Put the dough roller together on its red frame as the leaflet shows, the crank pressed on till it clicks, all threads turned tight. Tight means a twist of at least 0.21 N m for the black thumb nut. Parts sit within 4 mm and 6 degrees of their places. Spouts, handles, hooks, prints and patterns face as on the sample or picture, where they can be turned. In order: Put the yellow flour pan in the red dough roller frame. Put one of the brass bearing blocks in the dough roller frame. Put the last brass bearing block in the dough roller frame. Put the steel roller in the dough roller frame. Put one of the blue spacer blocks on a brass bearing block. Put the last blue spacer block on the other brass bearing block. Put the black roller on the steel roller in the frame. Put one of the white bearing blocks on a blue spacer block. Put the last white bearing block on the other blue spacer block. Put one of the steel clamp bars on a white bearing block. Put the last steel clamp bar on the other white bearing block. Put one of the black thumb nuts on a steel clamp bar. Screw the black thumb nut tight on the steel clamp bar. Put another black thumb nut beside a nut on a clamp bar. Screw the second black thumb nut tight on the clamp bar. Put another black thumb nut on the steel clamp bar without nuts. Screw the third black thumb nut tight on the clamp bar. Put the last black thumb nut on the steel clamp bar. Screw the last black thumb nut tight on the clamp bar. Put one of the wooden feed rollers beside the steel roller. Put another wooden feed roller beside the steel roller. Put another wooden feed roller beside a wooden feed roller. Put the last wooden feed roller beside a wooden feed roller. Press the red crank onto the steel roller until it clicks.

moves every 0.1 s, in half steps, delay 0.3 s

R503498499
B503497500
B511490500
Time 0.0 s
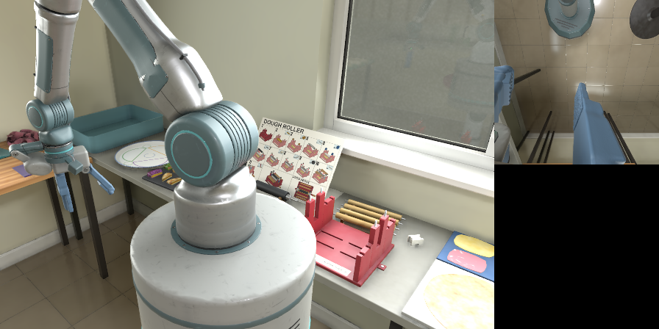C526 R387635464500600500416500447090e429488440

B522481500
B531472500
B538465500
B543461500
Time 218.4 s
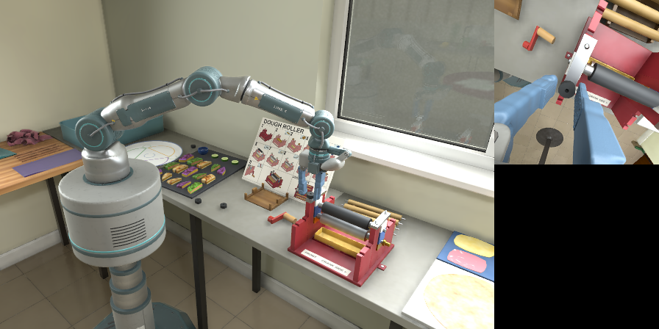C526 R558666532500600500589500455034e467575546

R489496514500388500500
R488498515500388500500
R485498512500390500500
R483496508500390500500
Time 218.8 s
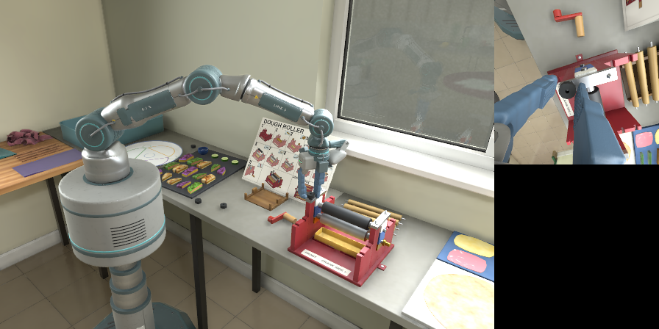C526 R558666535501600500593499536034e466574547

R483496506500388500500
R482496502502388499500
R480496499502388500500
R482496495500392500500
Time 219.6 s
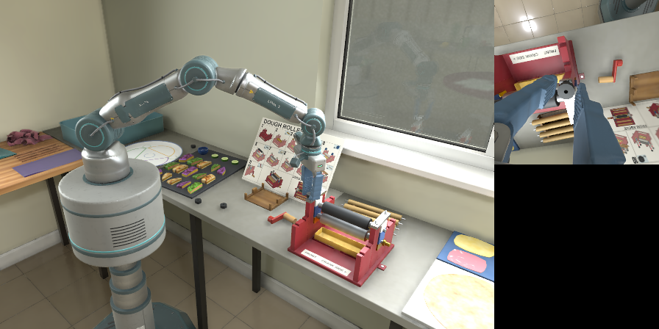C526 R552666537501600501454500589034e463567548

hold
hold
hold
R497496505500532500500
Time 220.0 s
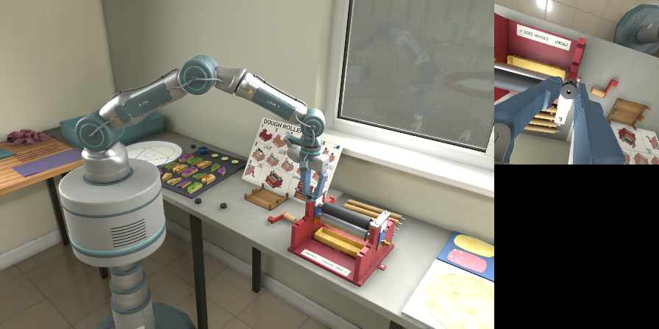C526 R552666535500600501425500566025e463566548

R501496507498566501500
R504496507499590501500
R507496507500604500500
R509496504498612499500
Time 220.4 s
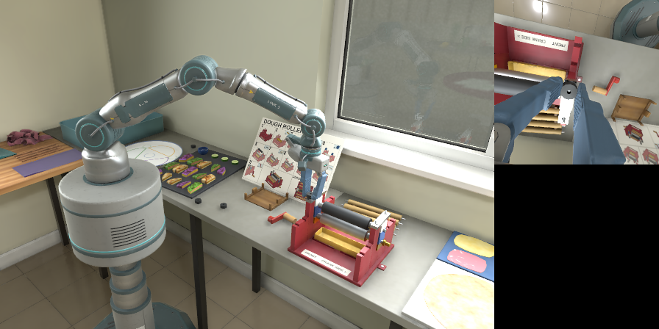C526 R552666536500600501436500577025e463567548

R510496502498612500500
R508496498498612500500
R507496497498612500500
R506496493498612501500
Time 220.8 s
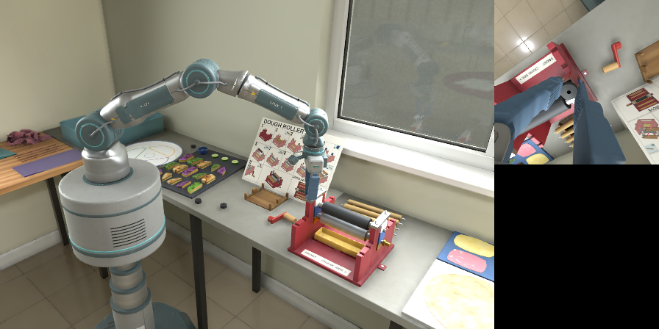C526 R554666537500600501509499600025e464569548

R506496491498610501500
R502496489499610501500
R500496488498612499500
R496496486497612501500
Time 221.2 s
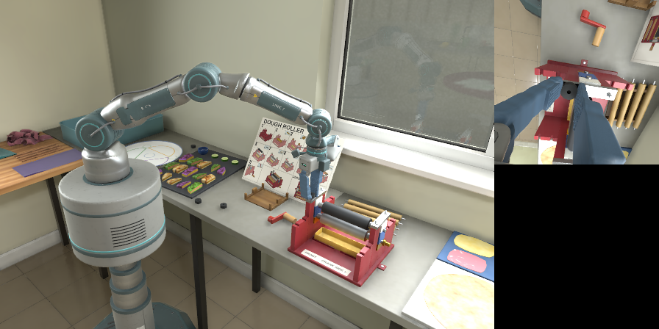C526 R556666536500600501580499560025e466572548

R493496487498610502500
R491496487498610502500
R488496489499612503500
R485496490499612503500
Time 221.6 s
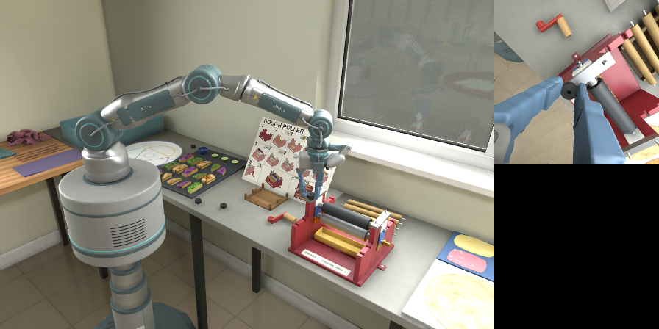C526 R557666533501600501598499480025e466573546

R483496493500608503500
R484496495500594503500
R486496498501576503500
R488496499501544502500
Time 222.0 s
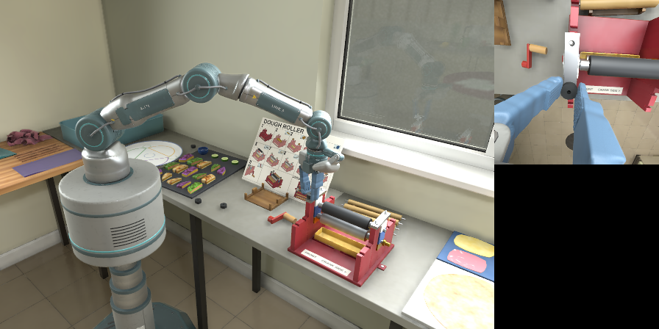C526 R556666531501600500551500414025e465572545

hold
hold
hold
R494496500502498502510
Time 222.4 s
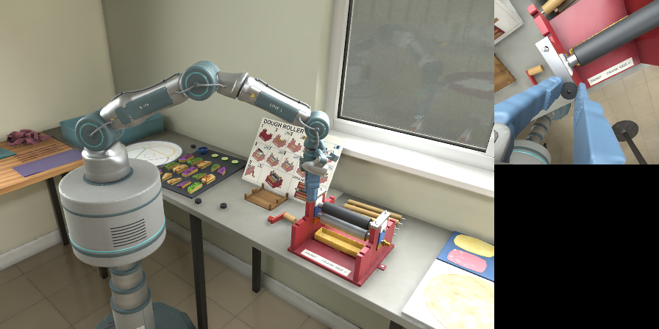C526 R555666530501600500507500400025e464570545

R494496500502498502509
hold
R496498502500500500500
R498500502500482500500
R504498498500452500500
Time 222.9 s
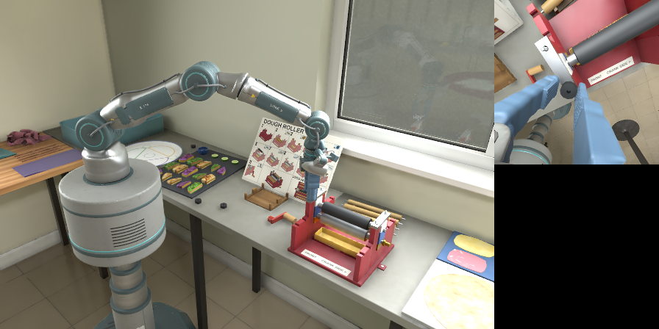C526 R554666530500600500507500400035e465571545

R508496497500424500500
R510498502500402500500
R509496510501390498500
R507496515501386498500
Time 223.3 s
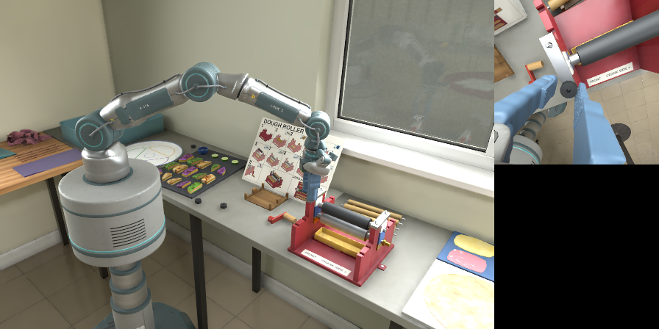C526 R555666530500600500523500403034e465572545

R504496516500386500500
R503498517500386500500
R499498517499388498500
R494496517500388498500
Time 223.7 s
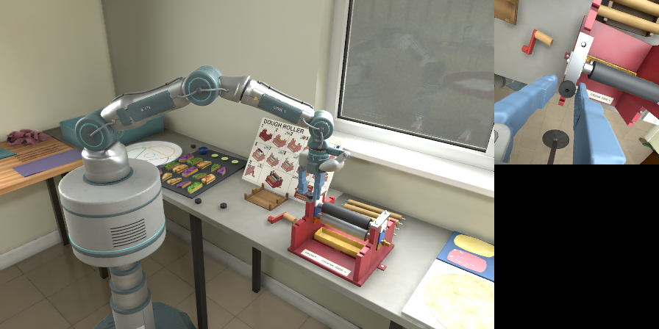C526 R557666531500600501586500448034e466575545

R488494515500386500500
R487496513500386500500
R486498512500386500500
R485496510501386499500
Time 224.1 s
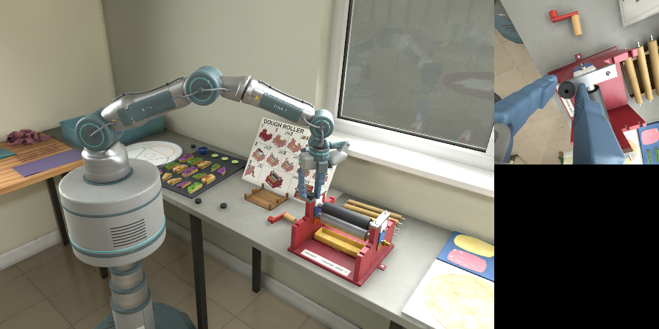C526 R558666535500600500595500531034e467574547

R482496505502396499500
R484498498500412500500
R489496496500438500481
R494496498500472500500
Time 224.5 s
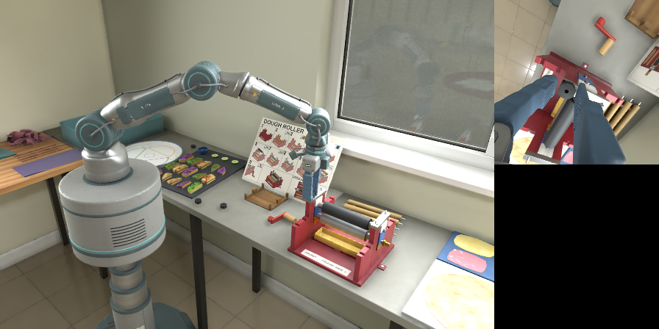C526 R555666537501600500538500592034e465571549

hold
R496498502
hold
hold
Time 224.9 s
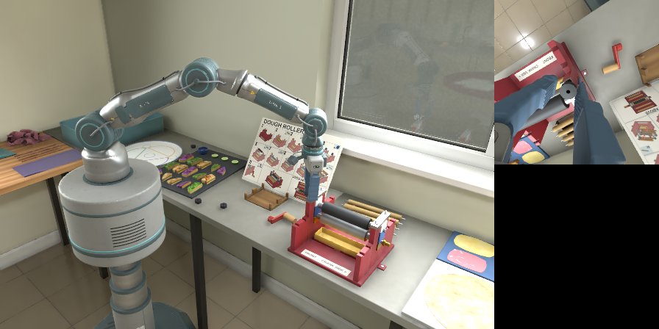C526 R554666537501600500493500600032e464569548

hold
hold
R500498502500530502500
R504498500500562502500
R506498500498584500500
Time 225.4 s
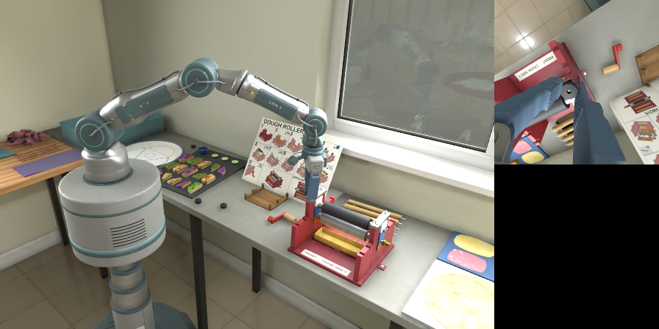C526 R554666537501600501493499600025e464569548

R508498497498598500500
R506498494498604501500
R505498493498606501500
R502498490498606501500
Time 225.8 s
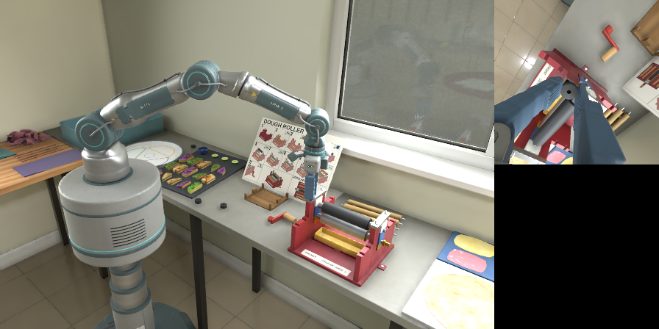C526 R555666536500600501540499592025e465570548

R501498488499606502500
R499498488499606502500
R495498488498606501500
R493498488498604502500
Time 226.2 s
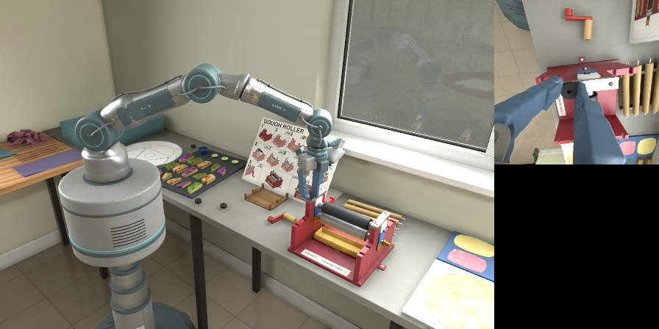C526 R557666535501600501594499535025e466573547

R490498489498602502500
R490498491499590503500
R489498493499574503500
R491498495500556503500
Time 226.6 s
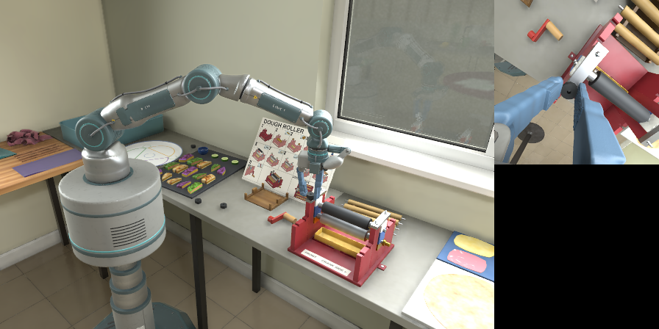C526 R557666532501600501591499458024e466573546

R490498496500542503500
R490498497500536503500
R489498498502532501500
R491498500502518501500
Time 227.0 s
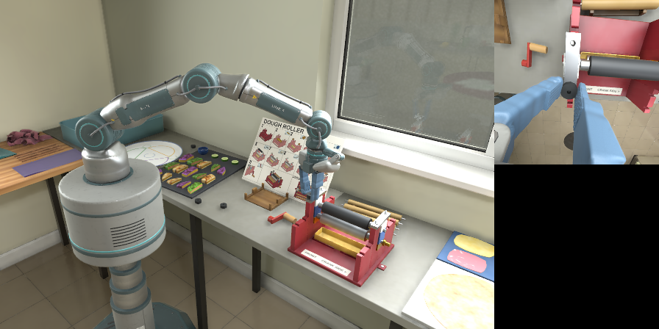C526 R556666531501600500558499418025e465572545

R494498499501506503500
hold
R494498499
R494498499502502501500
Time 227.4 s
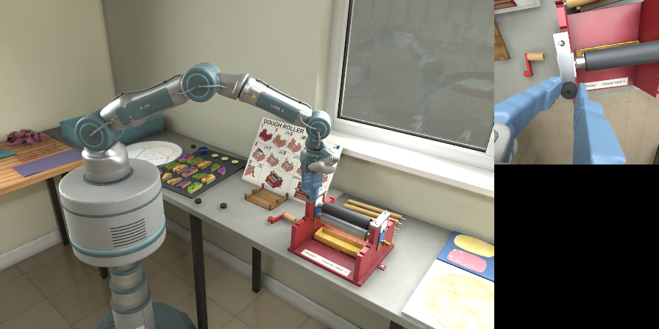C526 R556666531501600500541500409025e465571545

R492498499502516501500
R490498498502532501500
R488498498502542501500
R488498498502540501500
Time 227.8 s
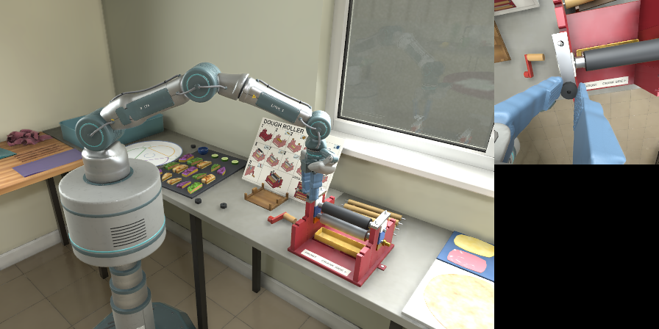C526 R555666531501600500538500408025e465572545

R490498500502524502500
hold
hold
R492498499502500500510
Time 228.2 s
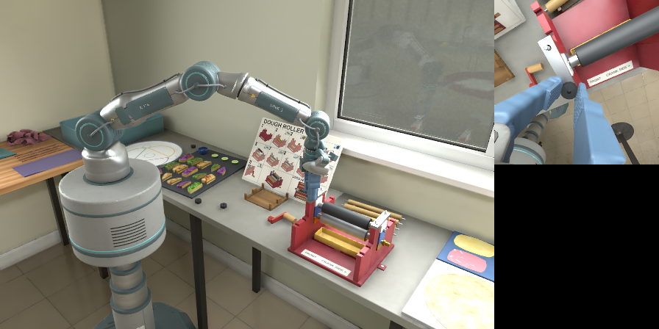C526 R555666530501600500511500401025e464571545

R492498499502500500509
hold
R498496502500498500500
R500498502500494500500
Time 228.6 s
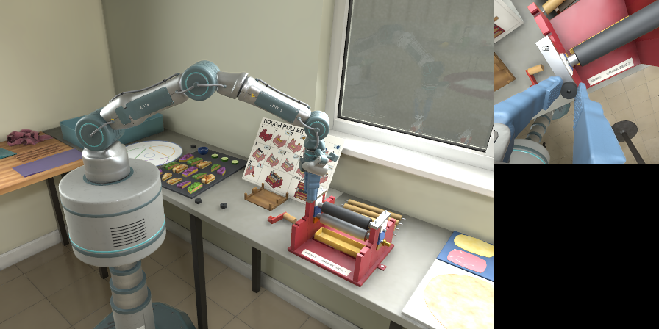C526 R554667530501600500509500400032e464570545

R502496500500472500500
R504496496500446500500
R508498499500424500500
R509498505500412500500
